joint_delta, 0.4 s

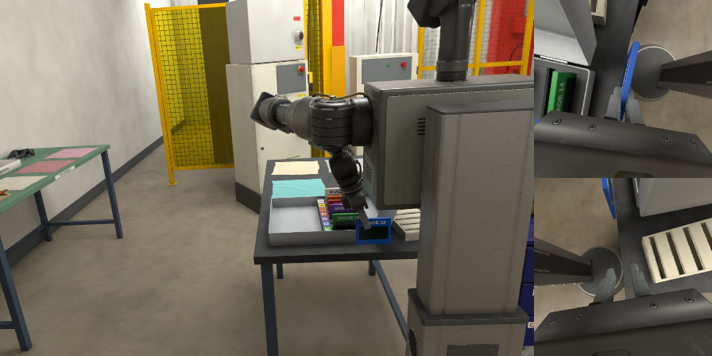R joints 83 43 -115 137 -35 -18 72, 321 -113 124, -5 57 -82, 100 8 0, 28. L joints 90 29 -125 141 -44 -30 96, 303 133 104, 0 -34 -94, -100 -1 0, 9. Torso joints 792. Base. Camera -895 367 662, 95 6 -31, 4 -100 -6

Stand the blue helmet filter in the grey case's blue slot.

R551489514345488679436500 L619634507479484676409497 B500500500
